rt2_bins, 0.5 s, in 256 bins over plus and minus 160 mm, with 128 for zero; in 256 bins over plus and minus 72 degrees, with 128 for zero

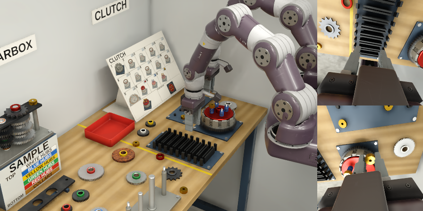R 463 -277 131, 1 0 -100, -9 -100 0, 24. L 427 13 135, -1 0 -100, -14 -99 0, 45. Base. Camera -35 1343 1019, 36 -79 -50, -91 -41 0

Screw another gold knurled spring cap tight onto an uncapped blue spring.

0 72 152 134 128 128 162 255 128 128 128 128 128 128 133 128 128 128
